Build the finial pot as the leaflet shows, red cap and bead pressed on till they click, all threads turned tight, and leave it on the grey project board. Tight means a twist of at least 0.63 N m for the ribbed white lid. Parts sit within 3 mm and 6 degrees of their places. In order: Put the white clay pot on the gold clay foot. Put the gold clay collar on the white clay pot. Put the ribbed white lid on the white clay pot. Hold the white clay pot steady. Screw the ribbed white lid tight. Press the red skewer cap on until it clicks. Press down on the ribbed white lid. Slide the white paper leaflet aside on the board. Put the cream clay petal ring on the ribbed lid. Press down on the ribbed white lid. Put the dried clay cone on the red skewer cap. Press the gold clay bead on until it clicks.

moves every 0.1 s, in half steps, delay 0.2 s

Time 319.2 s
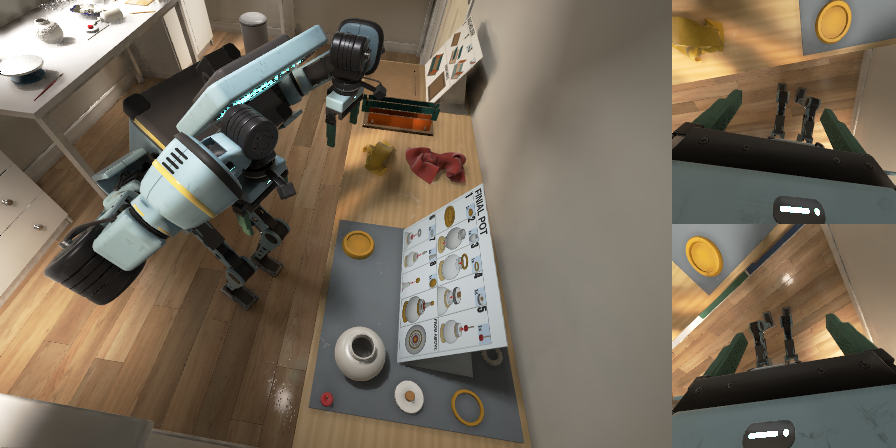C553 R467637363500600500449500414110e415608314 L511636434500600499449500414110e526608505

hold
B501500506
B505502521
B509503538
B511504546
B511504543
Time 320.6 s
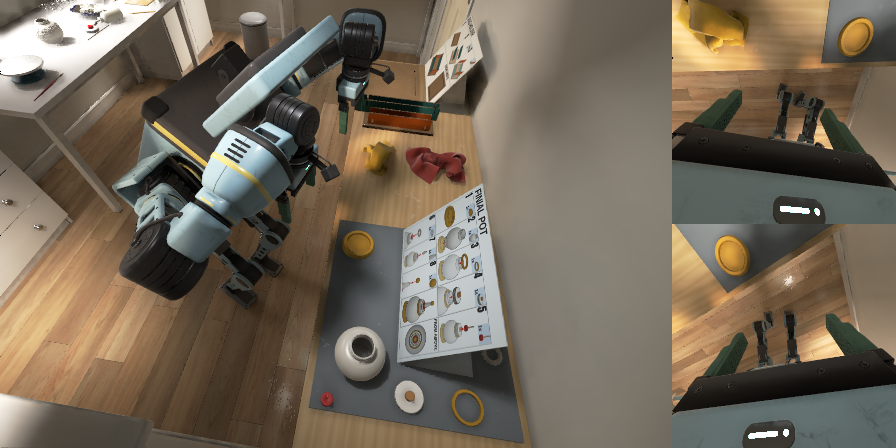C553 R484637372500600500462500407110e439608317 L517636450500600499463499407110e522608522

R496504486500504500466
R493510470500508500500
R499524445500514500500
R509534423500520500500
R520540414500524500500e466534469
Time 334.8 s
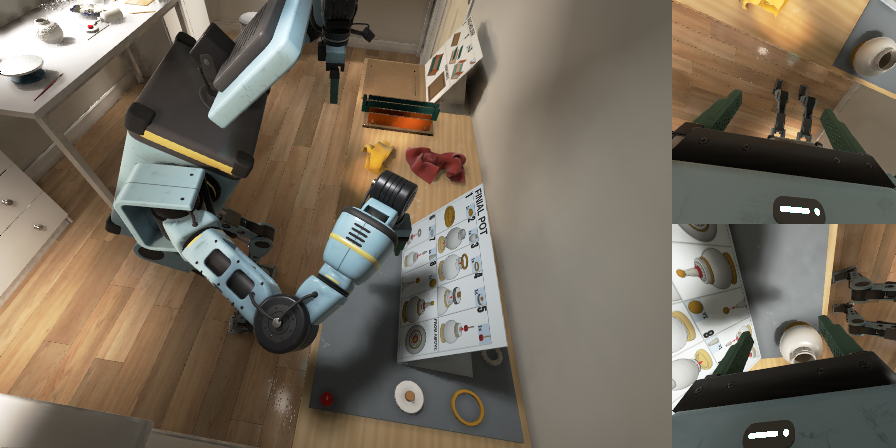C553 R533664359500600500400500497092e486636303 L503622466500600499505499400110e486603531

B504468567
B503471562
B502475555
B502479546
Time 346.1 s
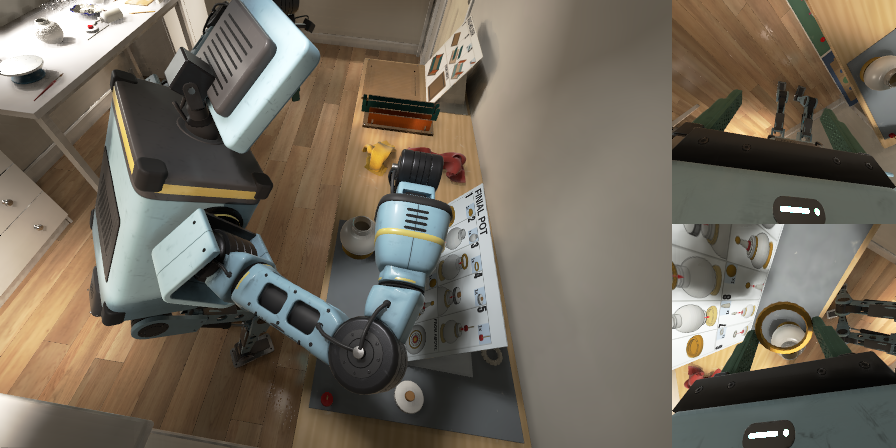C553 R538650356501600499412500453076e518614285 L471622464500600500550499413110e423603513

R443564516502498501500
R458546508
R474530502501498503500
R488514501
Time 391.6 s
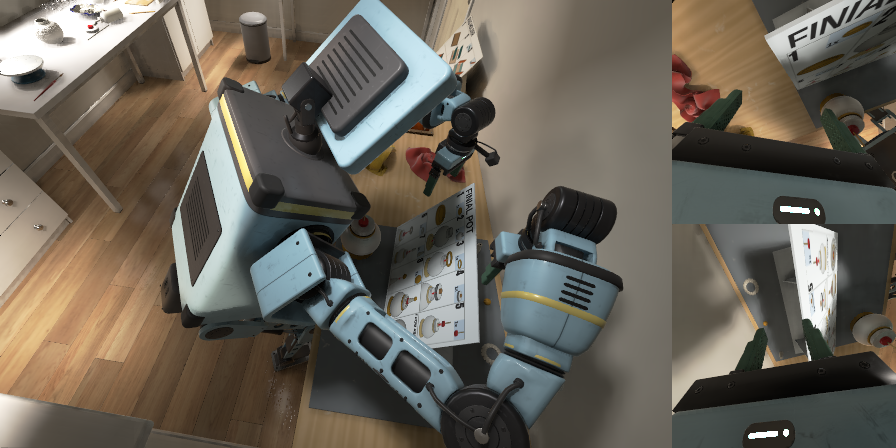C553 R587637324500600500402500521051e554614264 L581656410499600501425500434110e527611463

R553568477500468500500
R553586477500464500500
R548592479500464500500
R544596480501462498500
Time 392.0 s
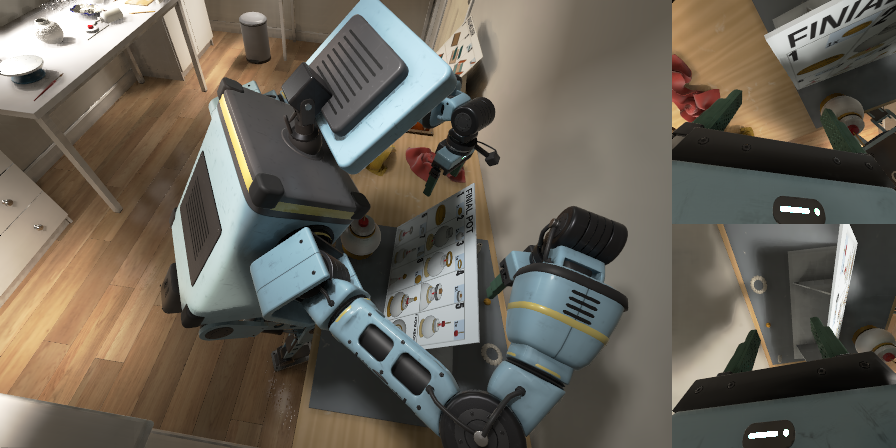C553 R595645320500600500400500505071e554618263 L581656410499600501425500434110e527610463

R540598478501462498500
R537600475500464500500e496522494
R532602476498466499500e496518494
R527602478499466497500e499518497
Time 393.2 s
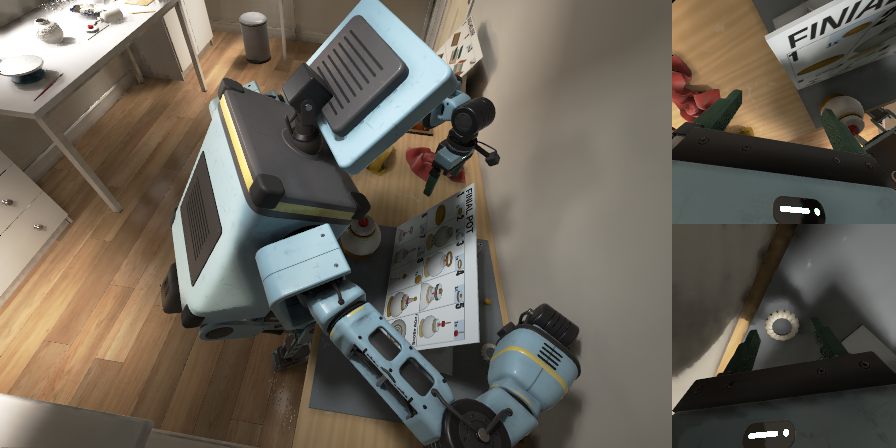C553 R612703307500600500420500440071e553633260 L581656410499600501425500434110e527611463

hold
R499508508
R498518516
R499526515
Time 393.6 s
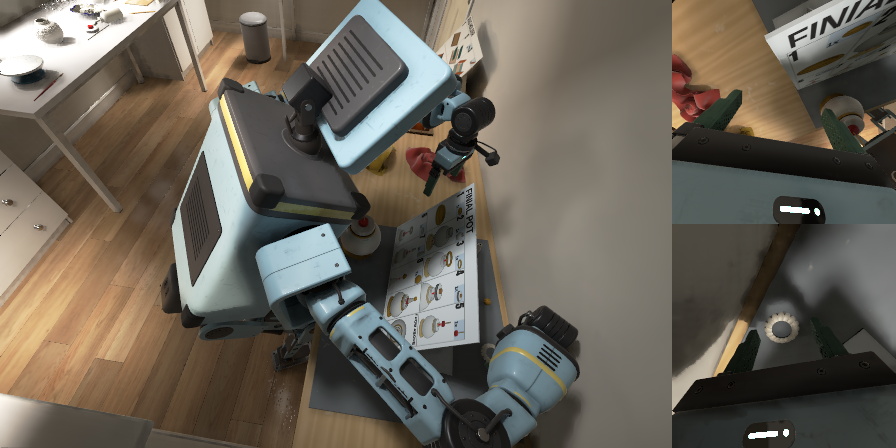C553 R612704307500600500421500439071e553633260 L581656410499600501425500434110e527611463

R498528510
R499522504
R499512502
R500504500
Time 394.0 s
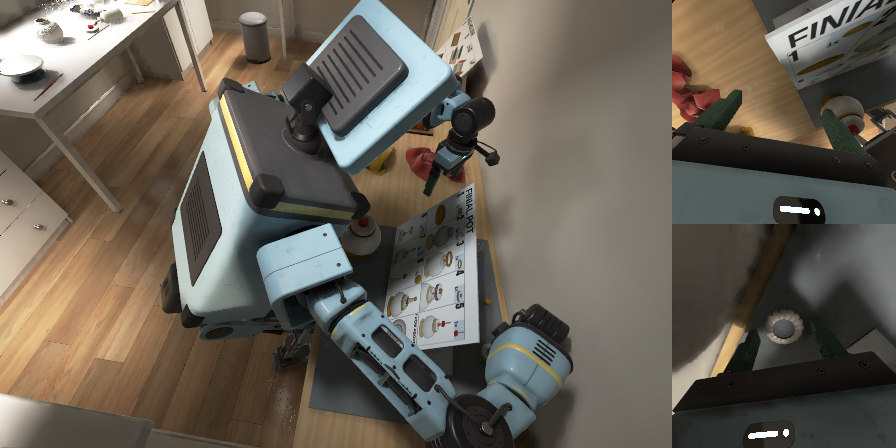C553 R612709309500600500421500439071e555634262 L581656410499600501425500434110e527611463

hold
R500502500500500500479
hold
hold
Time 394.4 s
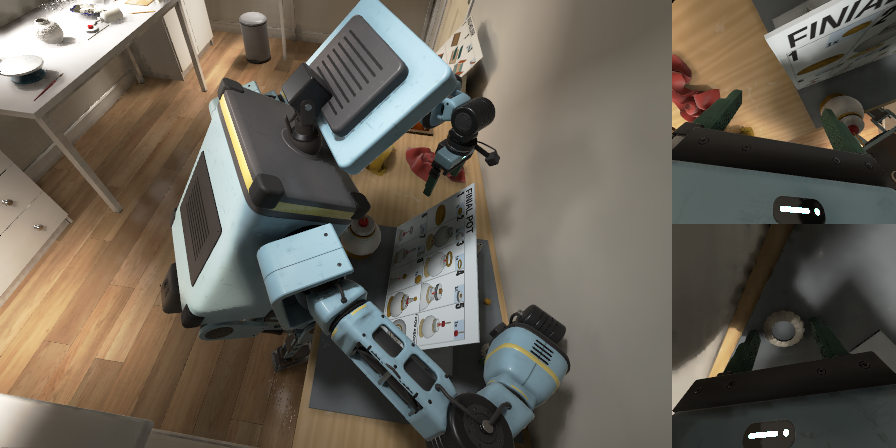C553 R611710309500600500421500439071e555634262 L581656410499600501425500434110e527611463

hold
hold
hold
R500486500
R499466502
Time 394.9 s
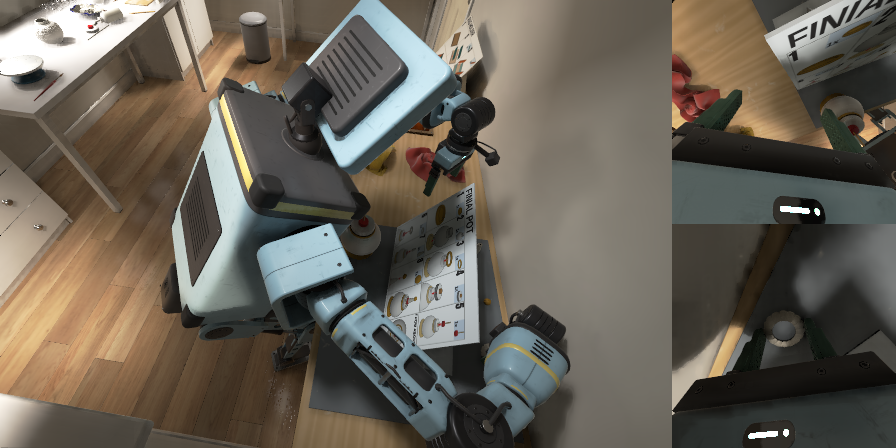C553 R611710310500600500421500439055e555634262 L581656410499600501425500434110e527611463

R496434505500496500500
R490412509500492500500
R486400516500492500500e494474493
R480400520499492502500e496472499
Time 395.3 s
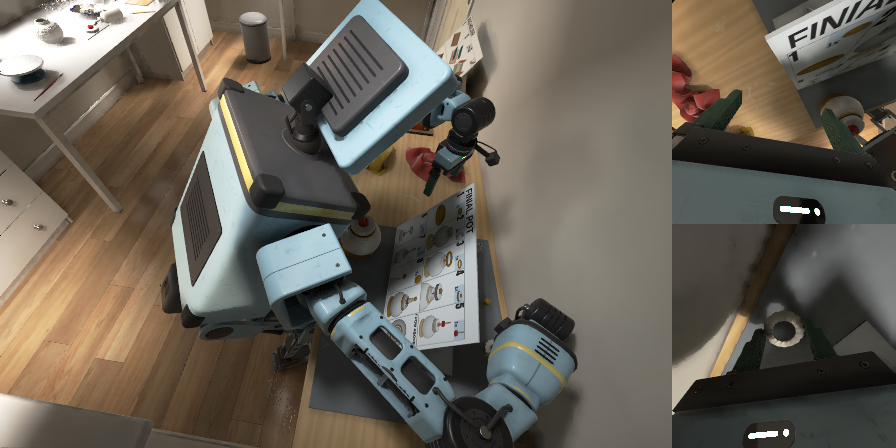C553 R611700310500600500422500437055e554633261 L581656410499600501425500434110e527611463

R473402526499490502500e499474502 Le501498498
R469404531499490502500
R469404533500490500500
R465406536500490500500
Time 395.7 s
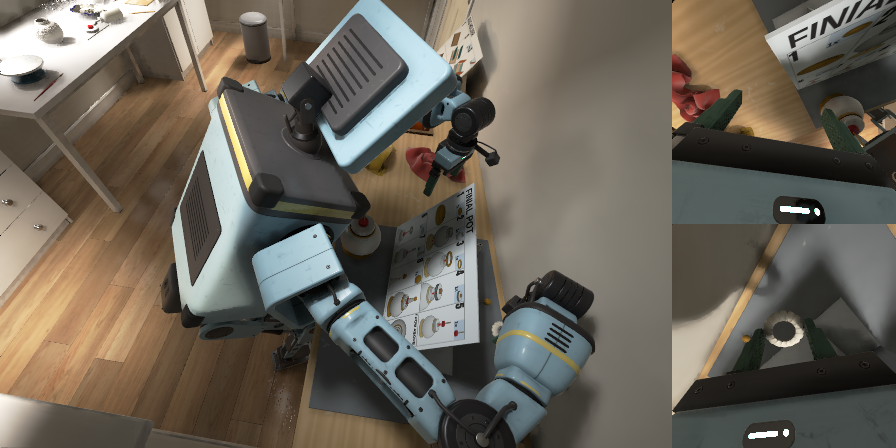C553 R606678315500600500427500432055e553628260 L581656410499600501425500434110e527610463

R462408539499490502500
R459410542499492502500
R456414544502492501500e513462522
R456416545502490501500e513458524
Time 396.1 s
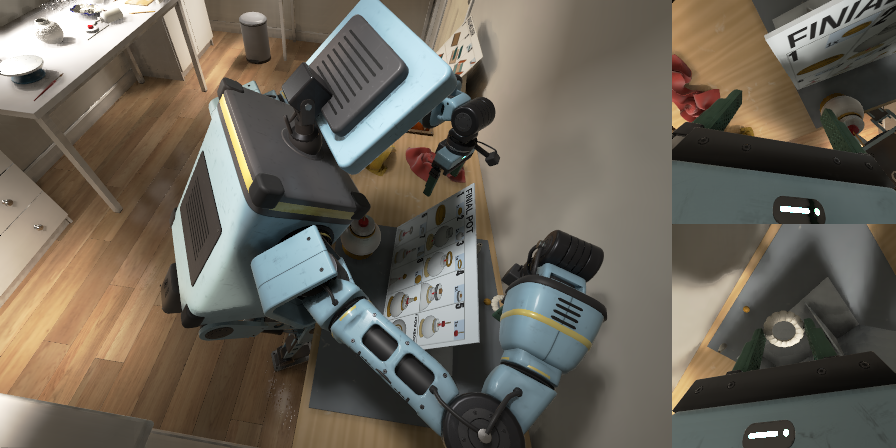C553 R598658323500600500432500427055e555622263 L581656410499600501425500434110e527610463

R456424544499490502500e515458529
R459436540499492502500
R469460531500494500500
R482482521
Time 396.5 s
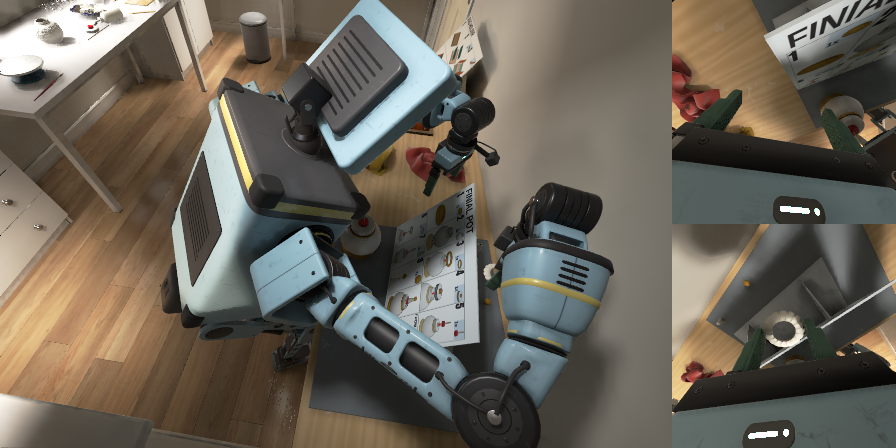C553 R588639334500600500438500422055e558612269 L581656410499600501425500434110e527610463

R492496510
R497498503
hold
hold
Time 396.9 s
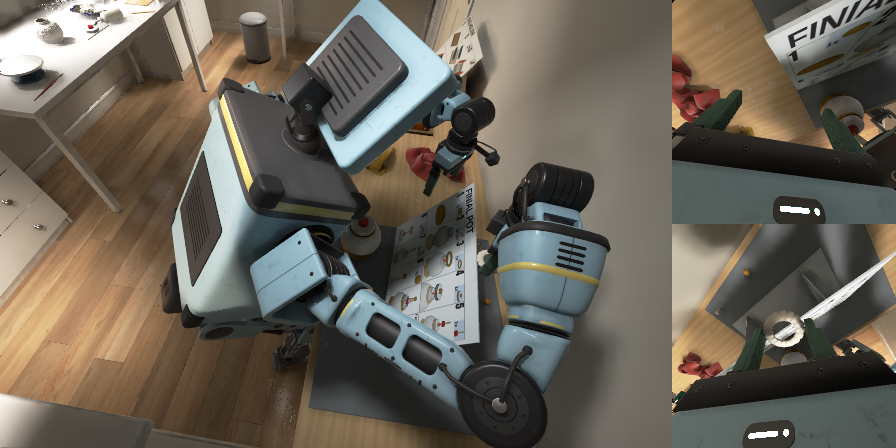C553 R585636336500600500439500421055e559610271 L581656410499600501425500434110e527610463

hold
B500502499
B500505496
B499508494
B499511492
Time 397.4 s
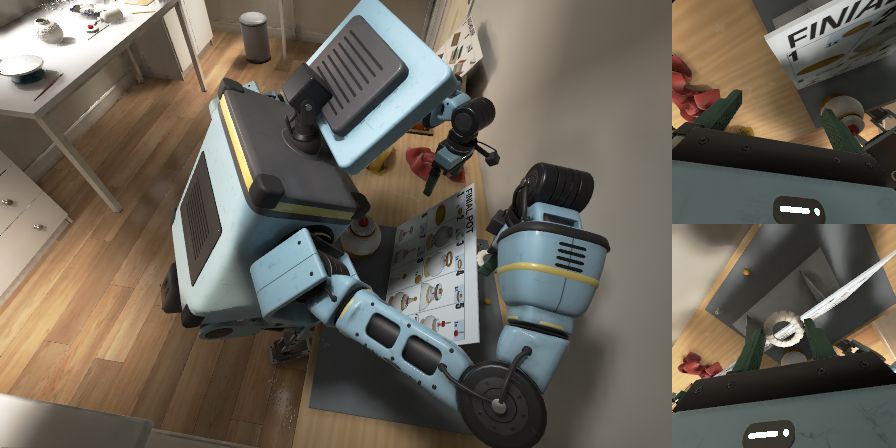C553 R585636336500600500439500421055e559610271 L581656410499600501425500434110e527610463

B499515489
B499518486
B499521484
B499524483
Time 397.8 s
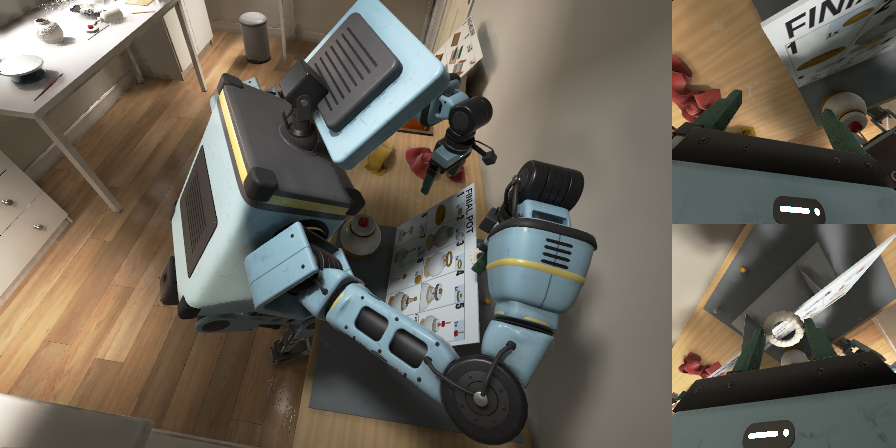C553 R581636338500600500436500423055e554610273 L579656411499600501423500436110e527610466

B499526481
B499528479
B499531477
B499533476
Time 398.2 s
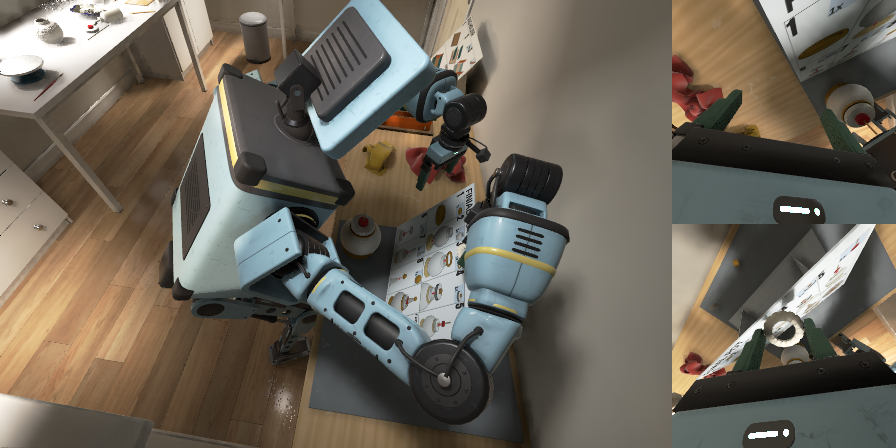C553 R575636341500600500432500427055e545610277 L577656414499600501420500440110e527610471

B499534474
B499536473
B499537472
B499538472
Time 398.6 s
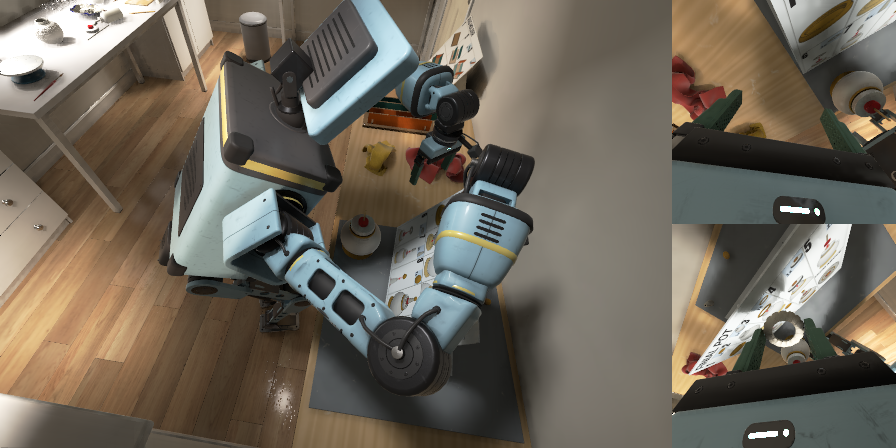C553 R566636345500600500427500432055e531610284 L573656418499600501415500447110e529610479

B498539472
B498539471
B499539471
B499538471
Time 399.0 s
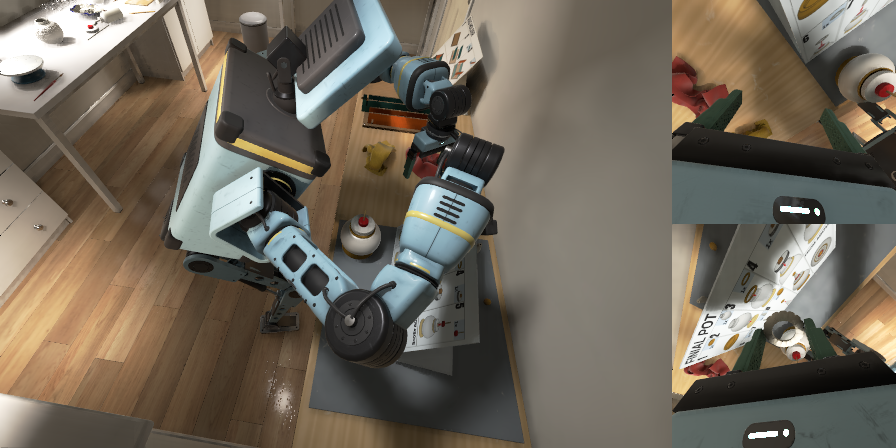C553 R556636351500600500421500439055e517610293 L570656424499600501411500454110e531610488

B499538472
B499537472
R500500500 B499536473
B498534474
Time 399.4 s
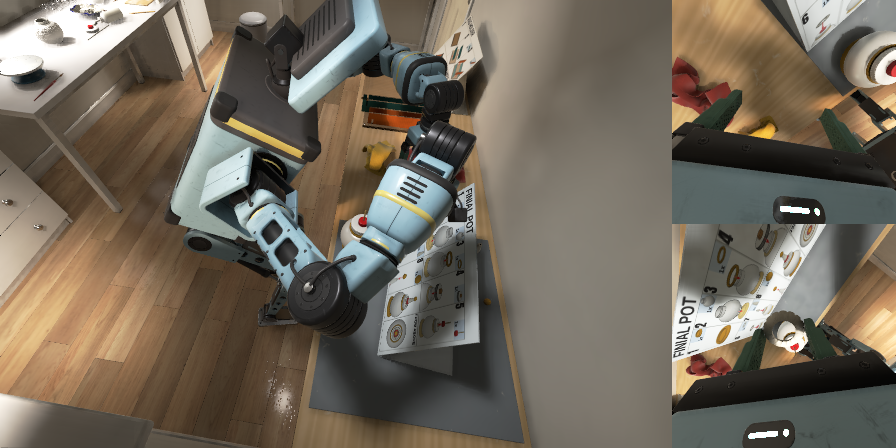C553 R547636358500600500416500446055e503610304 L567656429499600501407500462110e534610496

B498533476
B499531477
B499529479
B499526481
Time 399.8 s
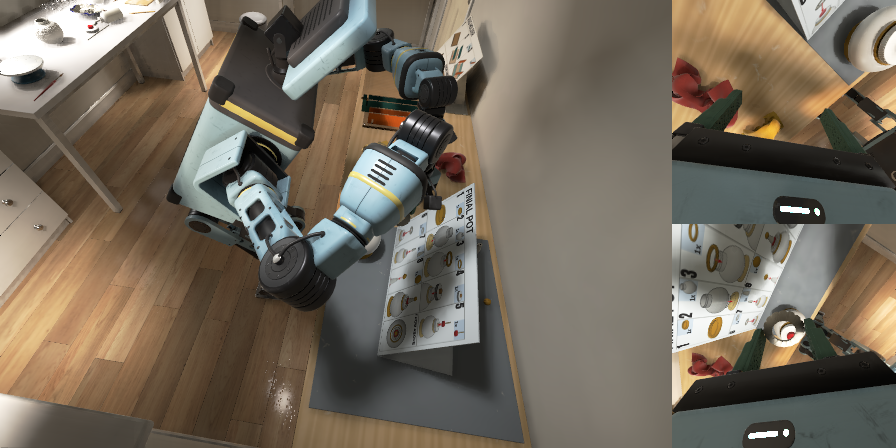C553 R539636365500600500412500452055e491610314 L565656434500600501405500469110e537610504

B499523482
B499521484
B499518487
B499515489
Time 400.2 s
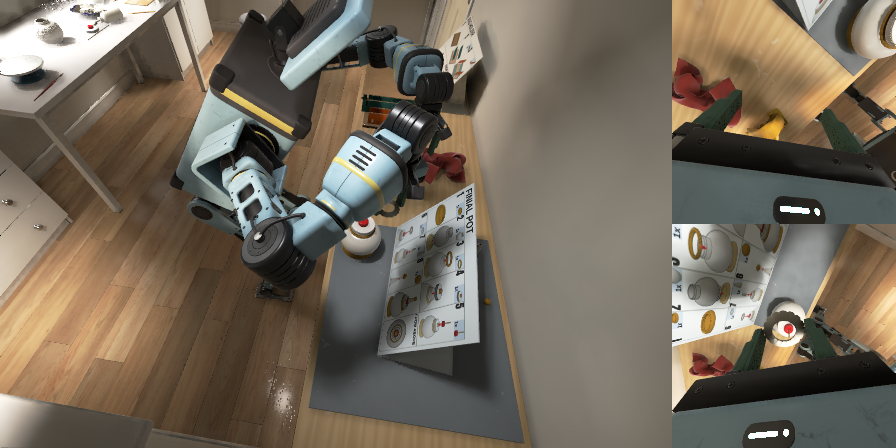C553 R534636370500600499409500458055e482610323 L564656438500600501403500475110e540610509

B500512491
B500508494
B500505496
hold
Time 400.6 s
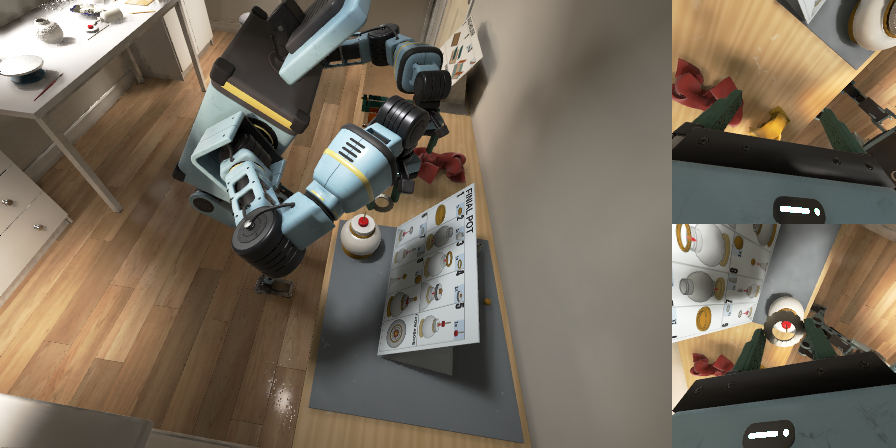C553 R531636373500600499408500461055e477610328 L563655440500600501402500478110e542610512

hold
hold
R497510507
R495522517
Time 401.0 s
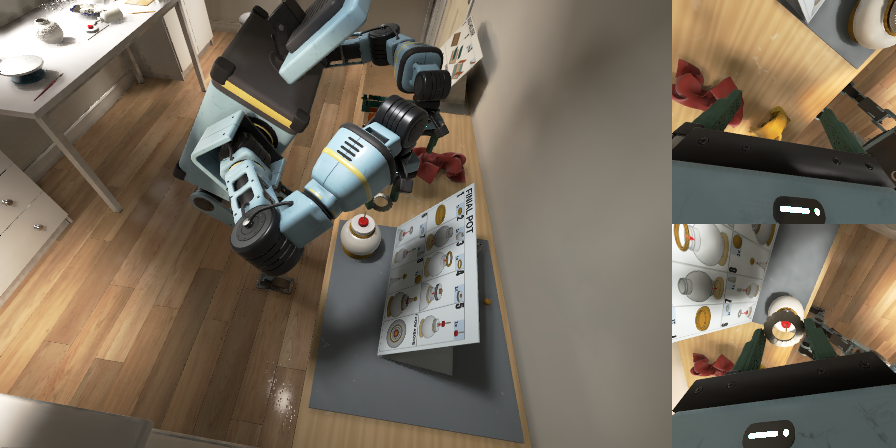C553 R531636374500600500408500461055e477610329 L563656440500600501402500479110e542610513

R491540532
R488556542
R487568549
R486572551
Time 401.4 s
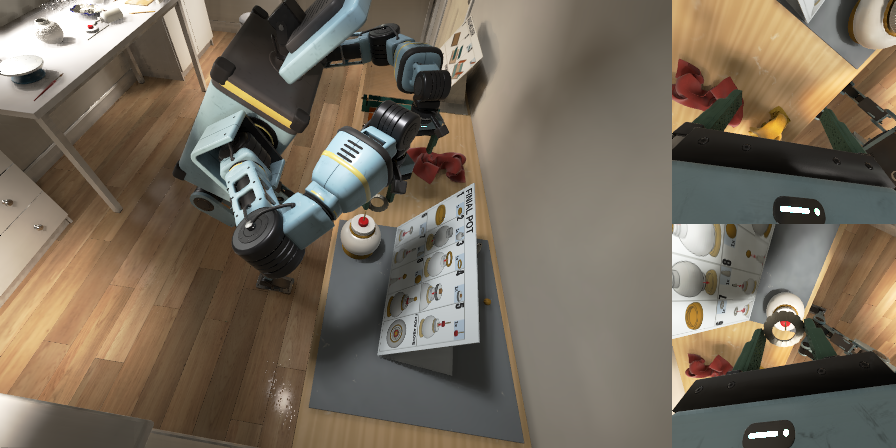C553 R529645380500600499408500461055e478613329 L563656440500600501402500479110e542610513

R487568545e512510502
R489558534e511508502
R495540521502500500500e506506501
R498526511e504508499
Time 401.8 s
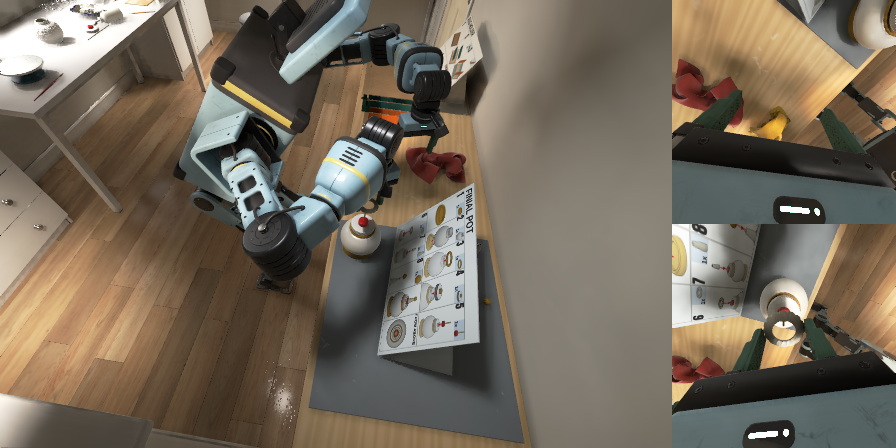C553 R527658389500600499408500461055e480615329 L563656440500600501402500479110e542610513

R498512502
R500504500
R500500500
hold
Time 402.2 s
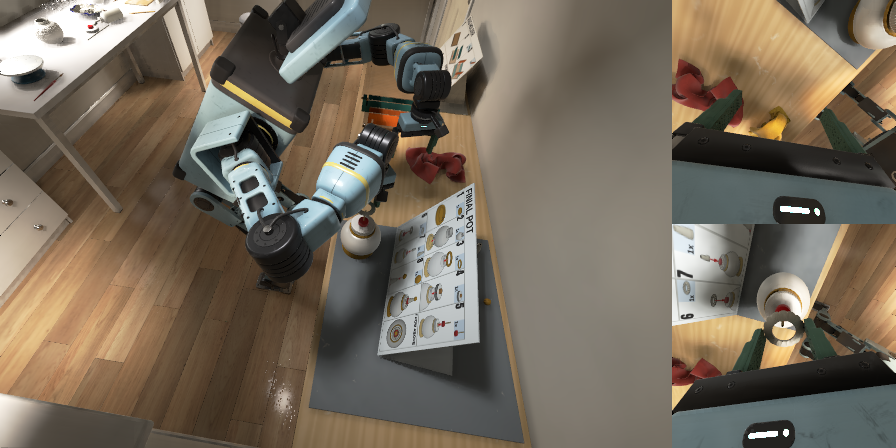C553 R526663391500600500408500461055e481616329 L563656440500600501402500479110e542610513

R500502500
R500510500
R502520500
R502528500
R502534500
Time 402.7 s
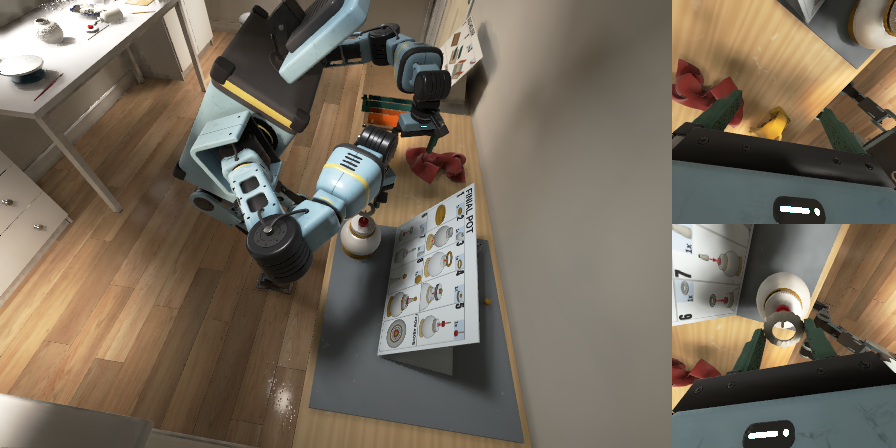C553 R526664391500600500408500461055e481617329 L563656440500600501402500479110e542610513

R502536500
R502536500
R502530500
R500522500
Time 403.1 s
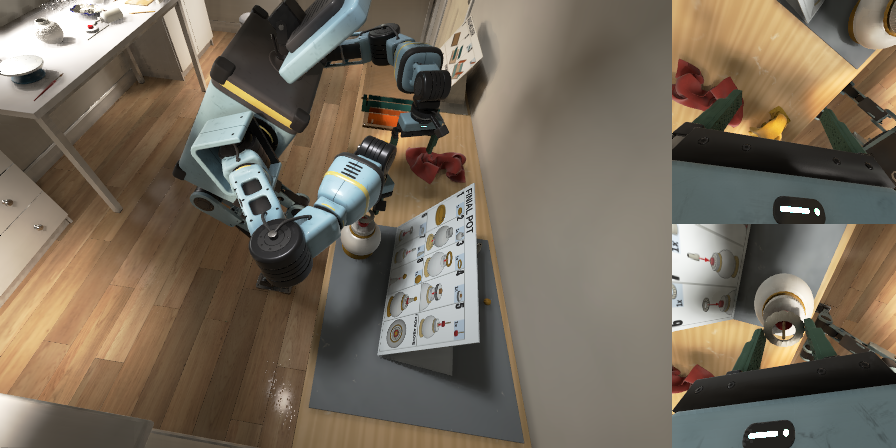C553 R527671391500600500408500461055e482620329 L563656440500600501402500479110e542610513

R500518500
R500516500
R500516500
R500516500
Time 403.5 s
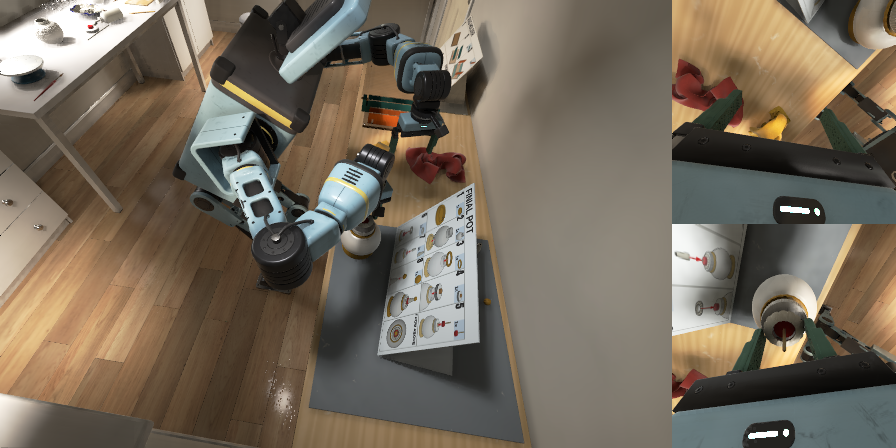C553 R527676391500600500408500461055e482622329 L563656440500600501402500479110e542610513

R500514498
R500510498
hold
hold
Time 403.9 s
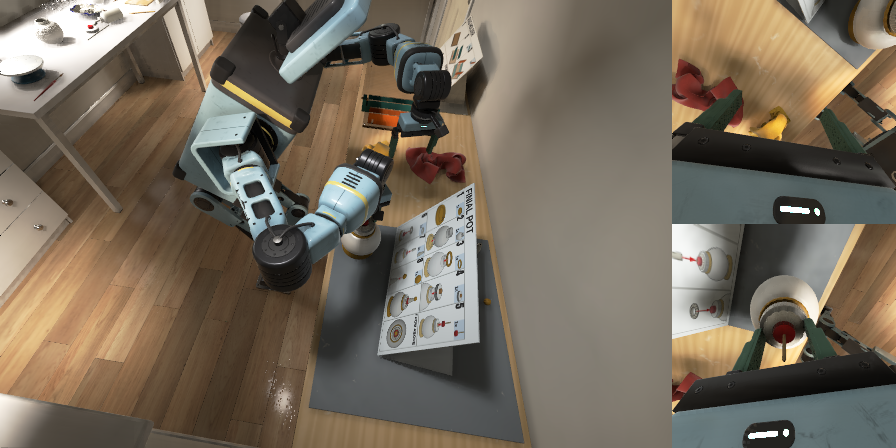C553 R527680391500600500408500461055e482623329 L563656440500600501402500479110e542610513

R500500500
hold
hold
hold
R500500500500500500511
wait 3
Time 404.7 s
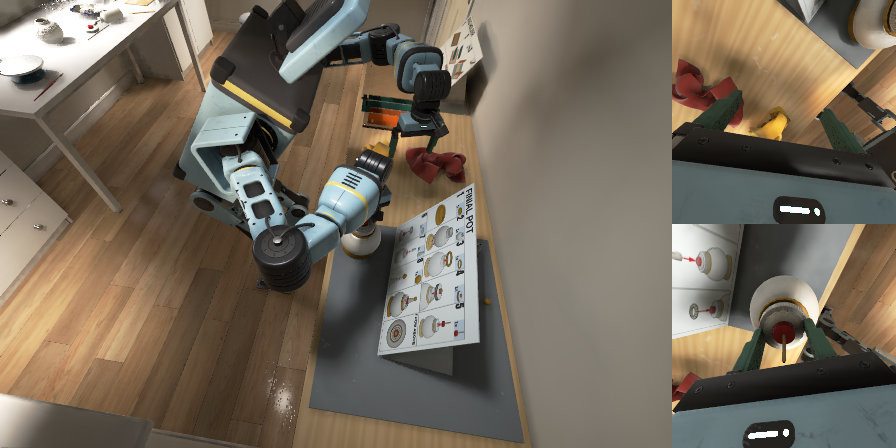C553 R526679391500600500408500461057e482624328 L563656440500600501402500479110e542610513

R500496500
R500486500
R501474496
R501462484
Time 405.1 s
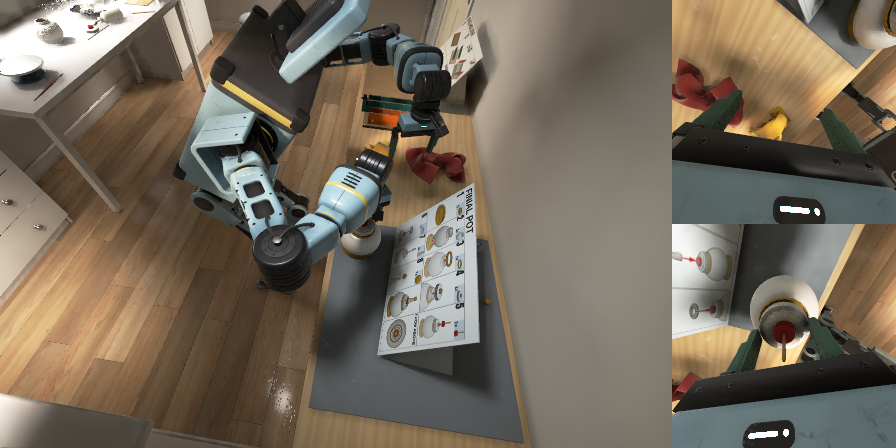C553 R526679391500600500408500461066e482624328 L563656440500600501402500479110e542610513

R500458464
R500460437
R502464421
R502476421
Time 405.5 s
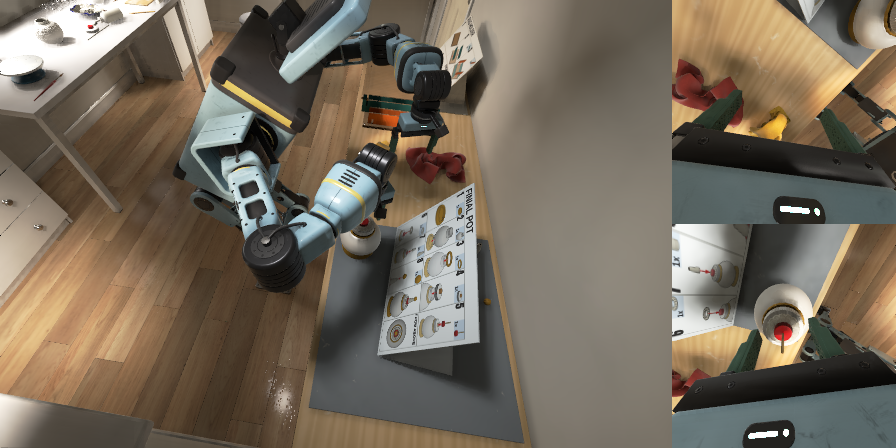C553 R527671385500600500408500461066e479622327 L563656440500600501402500479110e542610513

R502488435
R501502457
R502510477
hold
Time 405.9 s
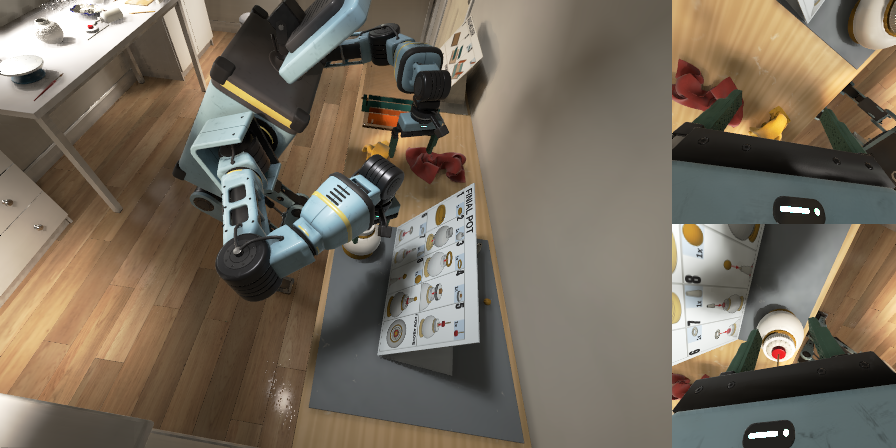C553 R527666369500600501408500461066e468624324 L563656440500600501402500479110e542610513

hold
hold
hold
hold
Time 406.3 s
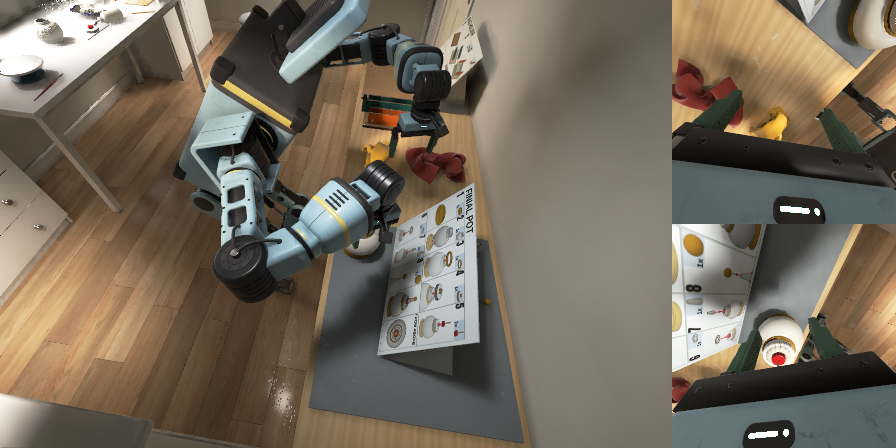C553 R527668368500600500408500461066e467625323 L563656440500600501402500479110e542610513

B500500497
B501501491
B501503484
B501504477
B502505469
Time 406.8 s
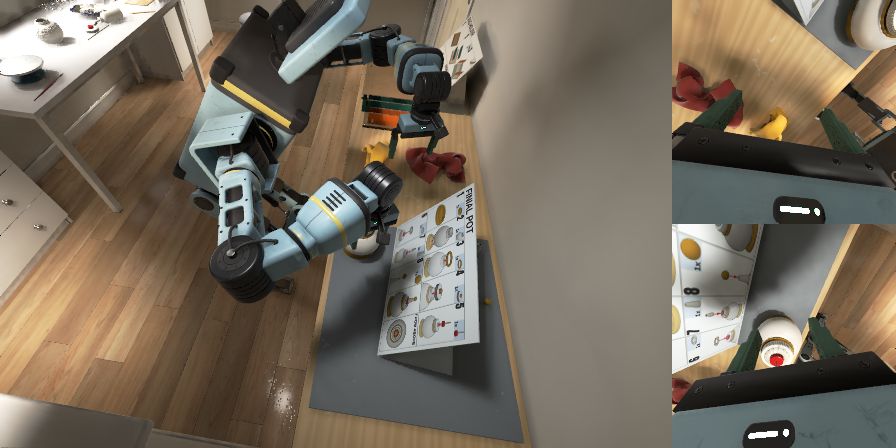C553 R526668366500600500407500463066e465625323 L563656438500600501402500480110e543610512

B503506462
B503506456
B504507450
B504508444
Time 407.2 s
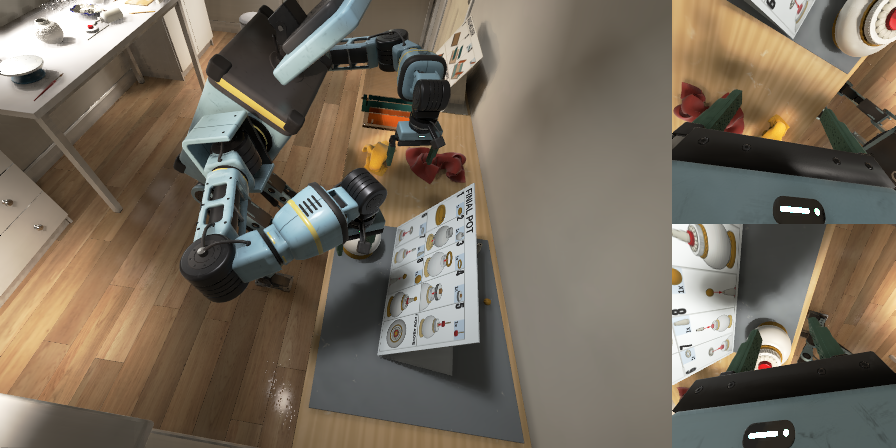C553 R516668360500600500404500472066e453625323 L560656428500600501400500490110e547610504

B504509439
B505510435
B505511430
B505511426
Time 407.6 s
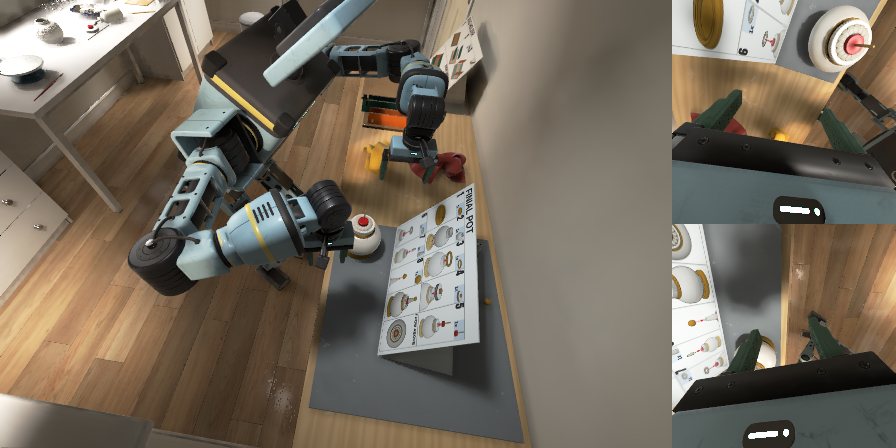C553 R498668351500600500401500489066e430625326 L553656410500600501400500508110e554610488

B506511423
B506512421
B506512419
B506512417
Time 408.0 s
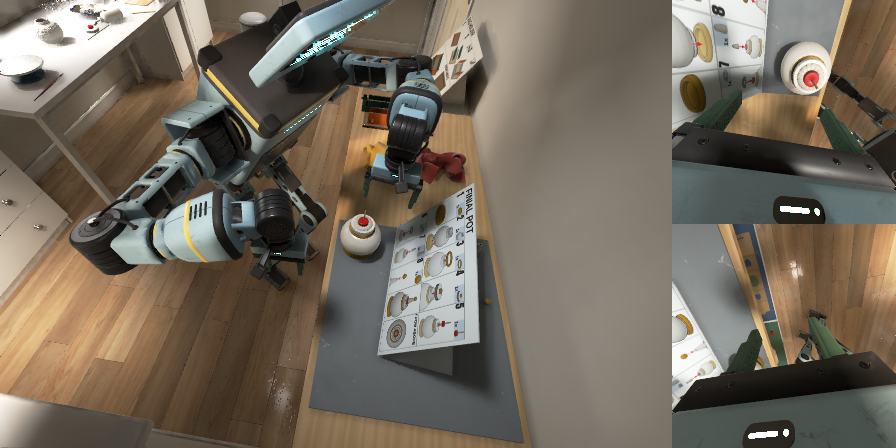C553 R473668345500600500401500512066e402625335 L540655390500600501405500530110e558610466

B506512417
B506512417
B506512418
B506512419
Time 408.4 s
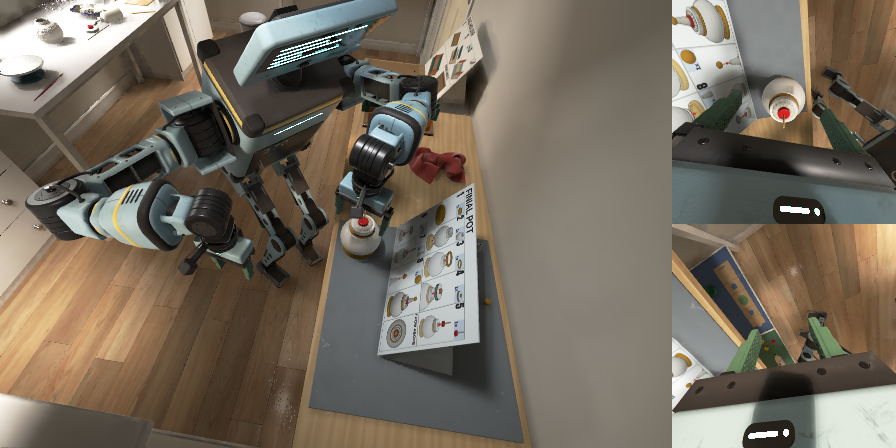C553 R444668345500600500407500537066e373625353 L520656371501600501415500553110e557610441

B506512421
B506512424
B506511428
B505510432
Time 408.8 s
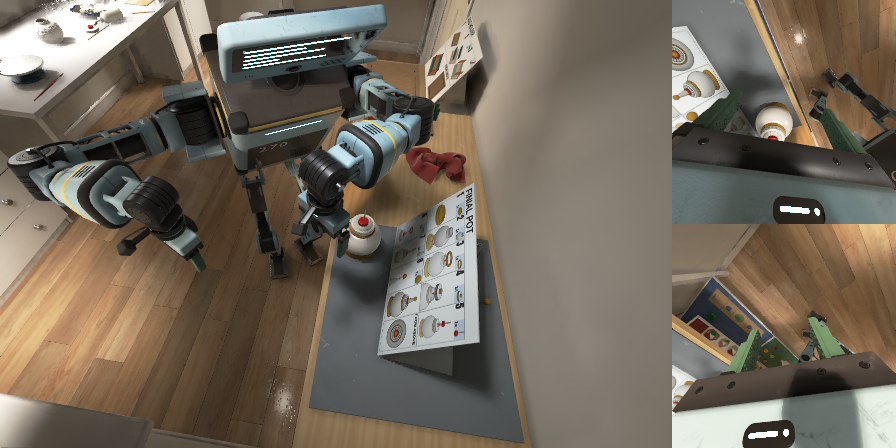C553 R417668352500600500419500558066e350625377 L497656359501600501431500572110e550610417

B504509436
B504509440
B504508446
B504507452
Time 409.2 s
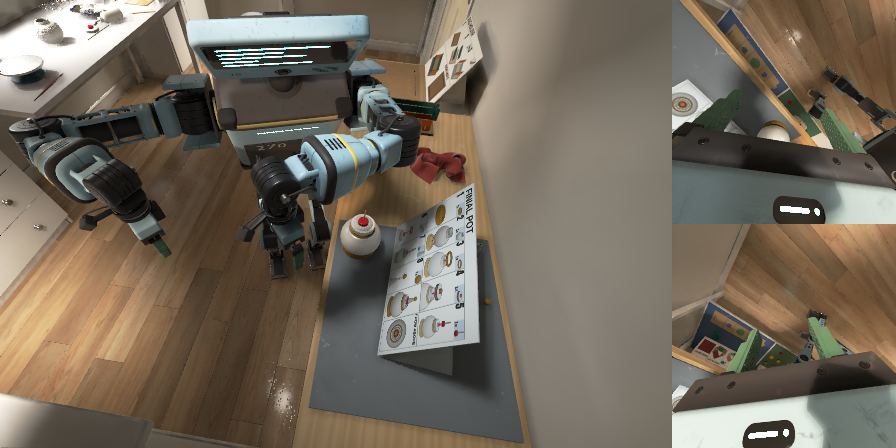C553 R396668362500600500432500574066e335625402 L476656353501600501447500585110e539610399

B503506458
B502506464
B502505472
B501503479
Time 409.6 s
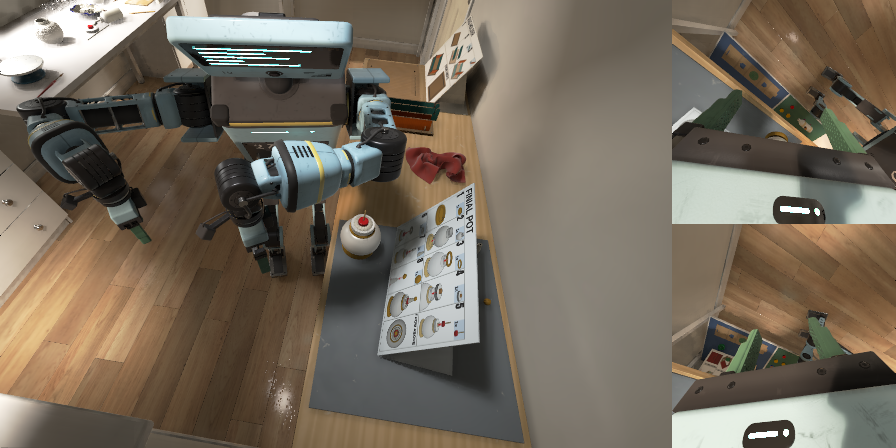C553 R383668372500600500444500583066e328625421 L461656351501600501460500592110e529610387

B501502486
B500501493
hold
hold
